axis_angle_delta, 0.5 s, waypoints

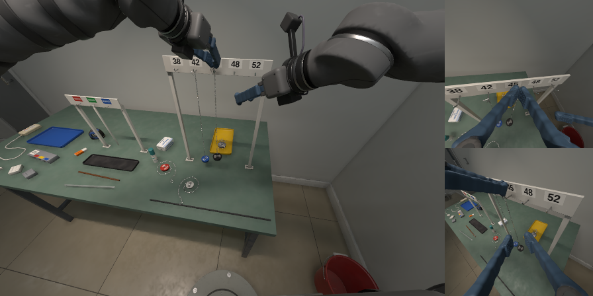R 501 -84 448, 70 44 -56, 53 -85 0, 26. L 590 2 516, 72 -41 -56, -50 -87 0, 0. Camera 102 -3 631, 72 -3 -69, -4 -100 0

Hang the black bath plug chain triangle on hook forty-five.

right position: 4.6 4.4 -4.1; rotation: 0.45 -0.66 -0.60 5.8
left position: 1.5 0.0 -0.4; rotation: -0.47 -0.89 0.01 5.9; gripper: 0.0
